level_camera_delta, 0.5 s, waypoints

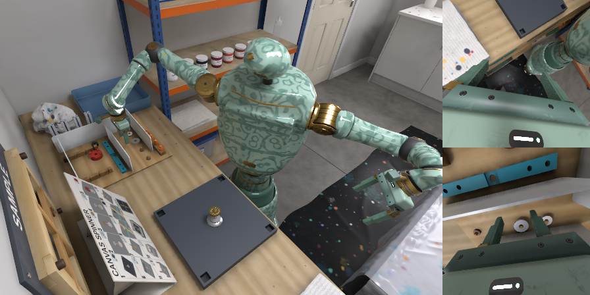R -432 864 968, 0 100 1, -63 0 78, 56. L 464 660 472, -56 83 8, 13 -1 99, 110. Base. Camera 934, 3 68 73, 100 -4 0

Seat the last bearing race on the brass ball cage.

R535521530500501500500 L500500500 B500500500
